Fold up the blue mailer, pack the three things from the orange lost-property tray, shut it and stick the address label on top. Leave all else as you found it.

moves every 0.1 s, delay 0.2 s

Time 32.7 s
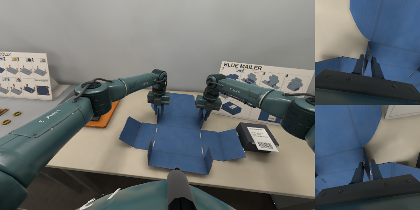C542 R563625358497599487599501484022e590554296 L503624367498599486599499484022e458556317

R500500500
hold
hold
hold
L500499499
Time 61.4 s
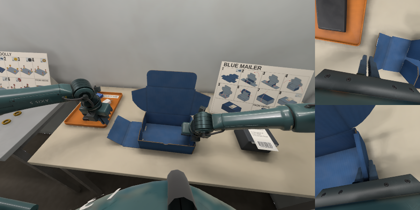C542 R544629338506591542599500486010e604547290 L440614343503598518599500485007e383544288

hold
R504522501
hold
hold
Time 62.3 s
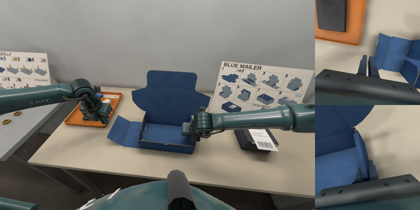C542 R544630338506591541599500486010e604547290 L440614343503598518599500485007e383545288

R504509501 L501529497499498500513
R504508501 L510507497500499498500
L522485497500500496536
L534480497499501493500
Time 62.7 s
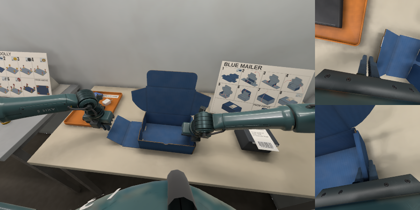C542 R544629337506591541599500486009e604547289 L440625342502599517599500488009e384548288

L541488496498502490536
L537491497498503487500e506499507
L530488497498503486535
L528487498498503484500
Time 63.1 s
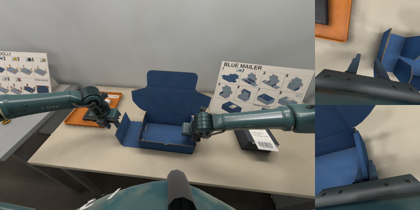C542 R544629337506591541599500486009e604547289 L454619340514598515598488486050e387548291

L530491498498503482527
L535496497500503482500
R503509501504500499500 L540499496502503483493
L543500496502502489500
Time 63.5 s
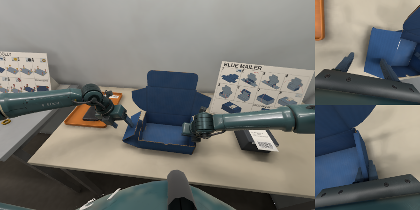C542 R544630337505591542599501486009e604547289 L466614339537592512592465483086e386549291

L542500498502501496470e517504519
L538500499502500499500e520502521
L531500500502500499500
L518501500
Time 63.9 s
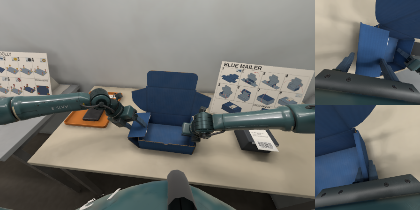C542 R544630337506591541599500485009e604547289 L483614338549586514586454479066e393551297

L507501501501500500500
hold
hold
L503509507503498512500
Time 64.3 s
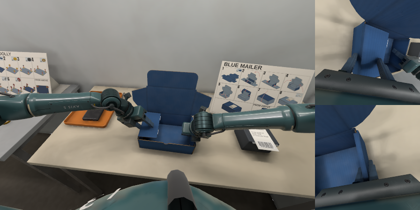C542 R544629337507591541599500485009e604547289 L489613337549586516586454478059e396552300

L504516513507496523491
L502518515509494526500
R501508502 L499518513510493522482
L496517511511494517500
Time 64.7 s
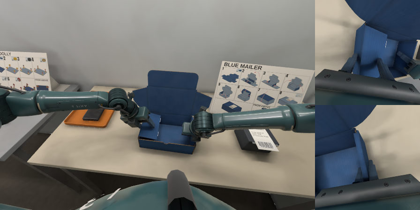C542 R544630337507591541599500484010e604547289 L490616340535592520593470479056e402551305

L496516510512495512490
L494517509510497506490
L493518508508499501482e499508498
L492521506505500500500e497508497
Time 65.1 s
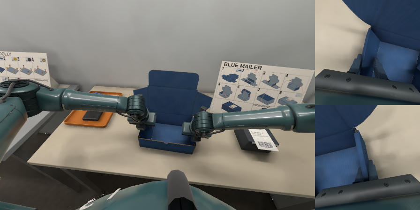C542 R545629337507591540599499484009e604547289 L488622344505592539599500486030e414552312

L494523506503499500490
L496520504501499501484
hold
L499511502
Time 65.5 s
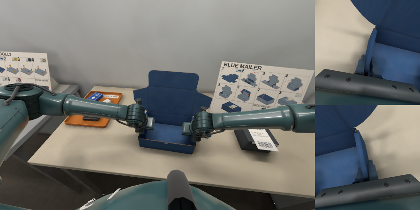C542 R545630337507591541599500484010e604547290 L486626346507589544599500486015e413554311

hold
hold
hold
hold
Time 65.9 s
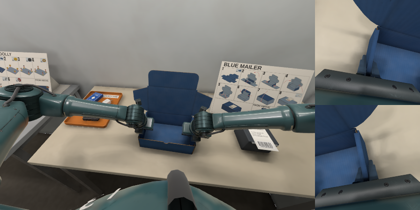C542 R545630337507591541599500484009e604547290 L485627346507590544599500485009e412554311

L499511502501499500508
L498511502
L498511502501499501508
L498512502
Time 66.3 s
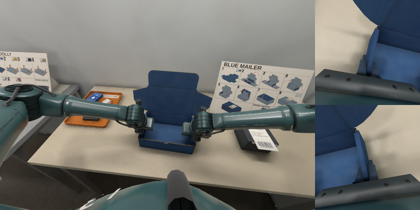C542 R545630337507591541599500484009e604547290 L485627346507589544599500485009e412554311

L498514501
L498516501
L498518500
L497520500501499501508
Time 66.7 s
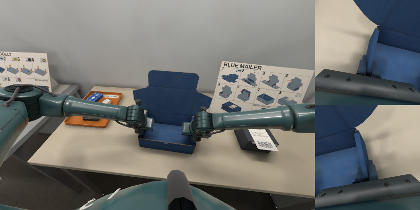C542 R544630337507591541599500484009e604547290 L485627346507589544599500485010e412555311

L497521500
L497521500502500501508
L497521500
L497521500
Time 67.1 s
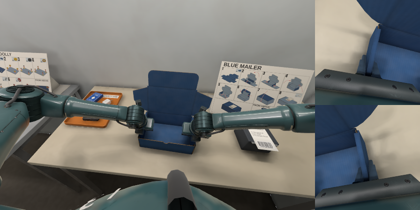C542 R544630337507591541599500484009e603547290 L485628346506590543599500486010e413555311

hold
L497520501505500500500
hold
hold
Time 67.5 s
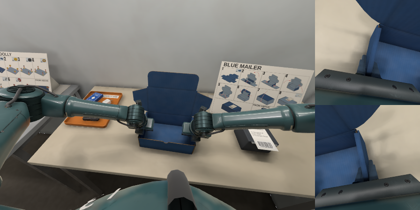C542 R544630338507591541599499484009e603547290 L485629346506591541599500486010e413555311

R500507504504498500517 L499517503505500500516
R500506505503499501500 L500513504504501500500
R501504506 L501506506504501500500
R502499507502500500513 L501496507504500501511
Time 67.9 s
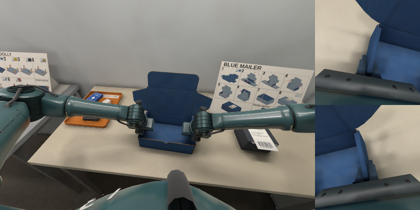C542 R544630338507591540599500485017e604547290 L485629346506592539599499486020e413555311

R502485501 L499476503e497485501
R500466492 L498456495
R498450486 L496448487
R500446486501499499505e509467492 L494455485501500500530
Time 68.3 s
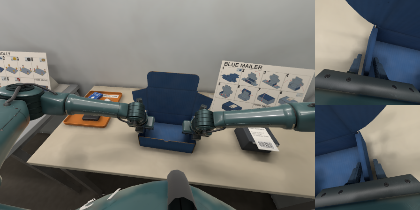C542 R544625337506591541599500485035e605543287 L486622345506591540599500485035e411549310

R509451494499491499500 L485475490498498500500
R519458500498481498500 L473495494497497500536
R529467504497472497500e529476467 L461505498495496501500
R534472505496467497500e528481464 L453507500494495501500
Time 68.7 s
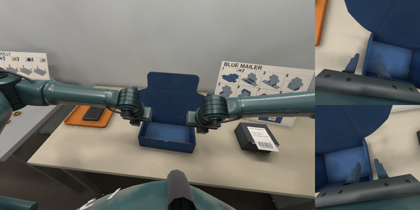C542 R546604333503591541600499493040e613531281 L481607340506591540599500486057e404544307

R537475505496465497500 L450507501494494500524
R537478504496465497500 L452507501495495500500
R536481504497465497500 L454507502495495500500e475495474
R535484504497466496500 L455507503494495500500e478496475
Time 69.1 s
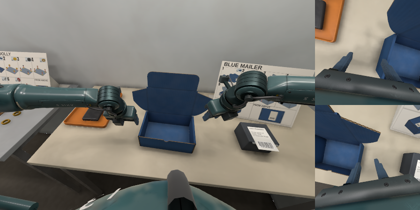C542 R561592335489593534592496539040e624526266 L462610340503594533600499493093e390544295

R536484505497466496500 L454506503494495501515e481499476
R539484505496463496500 L450507502494494501500e481500474
R544483504496460496500e501507501 L445508503494494501500
R543485503496461496500e499506504 L448507503494494500500
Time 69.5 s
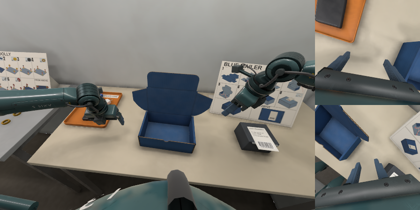C542 R576584336480596521563496578040e627527260 L443612341500597526600500500108e381543285

R535488503497468496500e497503506 L458506503495495500500
R523492502498478497500 L472504502497497501500
R511497501 L486502501498499501500
R503500501500497499500
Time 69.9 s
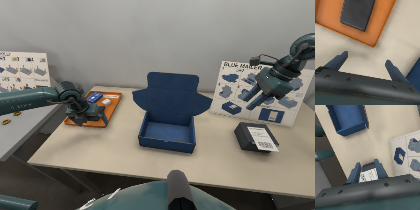C542 R592578337478597505518499598040e626528262 L423615342499598518600500508110e377543277

hold
hold
R500500500500500500500
hold
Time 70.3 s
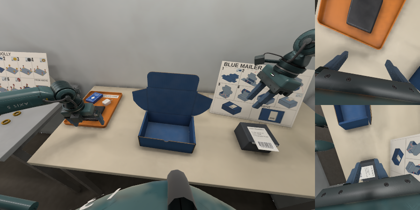C542 R594578337479598503512499599040e626528263 L421615342498599517600500509110e377542277

L500500499
L499500498
hold
hold
L500500500
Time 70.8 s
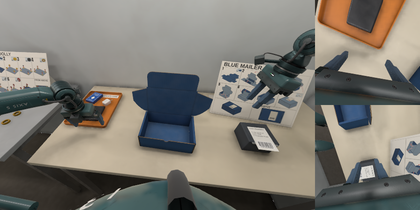C542 R594578337479598503512499599040e626528263 L421615342498599517600501509110e377542276

B501502499
B502507496
R499501500 B505514492
B508521488
B510527485
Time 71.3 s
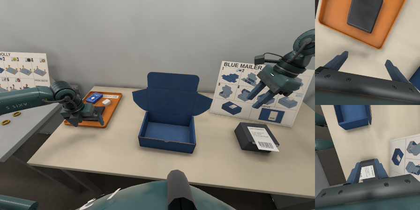C542 R593578337478598503512499599040e625528263 L421615342498599517600501509110e376542277

B512531483
B513534481
B513535480
B513534480
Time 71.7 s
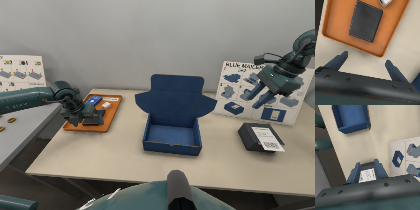C542 R593578337479598504512499599040e625528263 L421615342498599517600501509110e375542279

B512531482
B511528485
B508523487
B506516491
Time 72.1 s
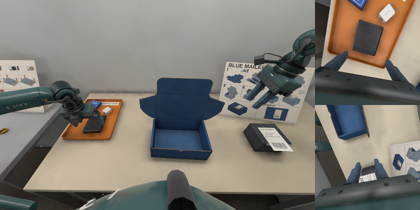C542 R593578337479598503512499599040e625528263 L421615342498599517600501509110e376542278

B503509495
hold
hold
hold
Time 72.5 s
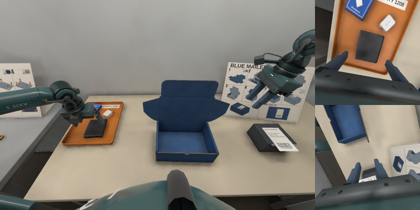C542 R593578337479598503512499599040e626528263 L421615342498599517600501509110e377542276

hold
hold
L500509502500500500497
L500519504
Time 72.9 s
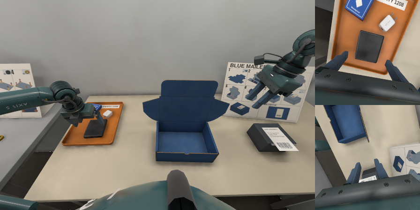C542 R593578337479598503512499599040e626528263 L421615342498599517600501509110e377542276

L501528505500501499497
L501531505
L500529503501500500500
L500523501
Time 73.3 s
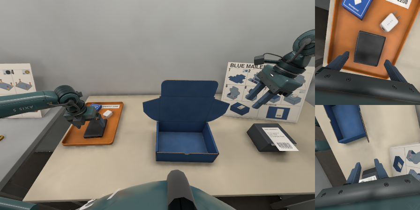C542 R593578337479598503512499599040e626528263 L421624343499599517600500508104e378545280

L500513500
hold
hold
L500500500500500500497
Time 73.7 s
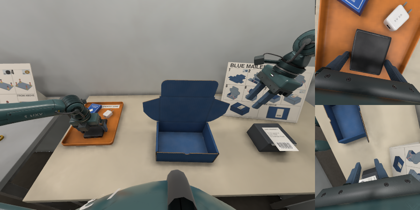C542 R593578337479598503512499599040e626528263 L421632344498598518600500508104e380547281

L500500500
L500500500500500500497
L500500500500500500497
L500500500500500500497
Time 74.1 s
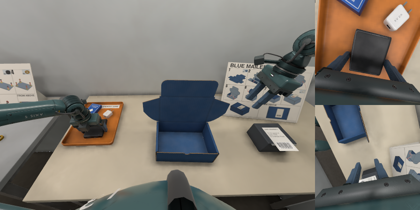C542 R593578337479598503512499599040e626528263 L421632344498598518600500508099e380547281

L500500500500500500497
L500500500500500500497
L500500500500500500497
L500500500500500500497
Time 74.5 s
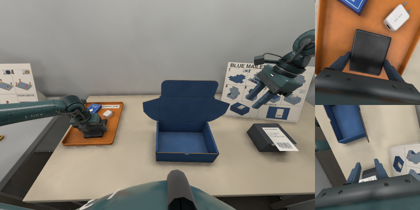C542 R593578337479598503512499599040e626528263 L421632344498598518600500508093e380547281

hold
L500500500500500500497
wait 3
L500488500
L500474500
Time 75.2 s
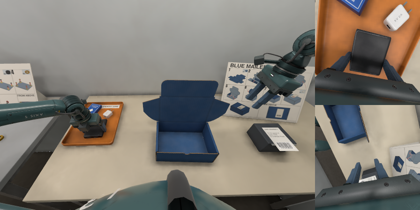C542 R593578337479598503512499599040e626528263 L421632344498598518600500508090e380547281

L501459501
L500452500
L500456500
L502467499499501500500
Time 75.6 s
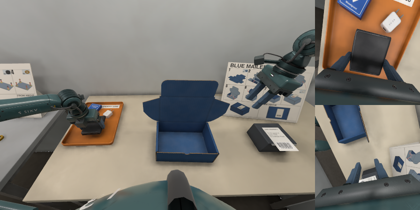C542 R593578337479598503512499599040e626528263 L421619344498598518600500508090e377544278

L511481493
L522492485e500495503
L539498474500501500500e503496507
L554499465500502500500e509498516
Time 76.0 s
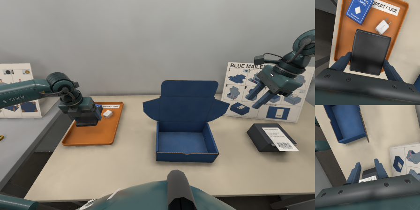C542 R593578337479598503512499599040e626528263 L424607342499599517600500507090e377541277

L567499459e517500529
L573499460500502500500e527500541
L574499466500502499500
L573500473499502499500
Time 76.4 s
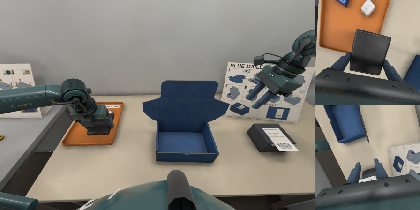C542 R593578337479598503512499599040e626528263 L444607329499599517600500505090e381541284

L573500483499502500500
L575501493500502500500e570502548
L580501500500502499500e578502540
L583501504500502499500e582505530
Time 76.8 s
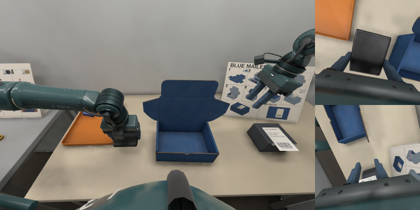C542 R593578337479598503512499599040e626528263 L478607317499599517600501502090e409542310

Re500500500 L580501506500502499500e579505520
L572501507501502499500
L554501506500502500500
L536498505
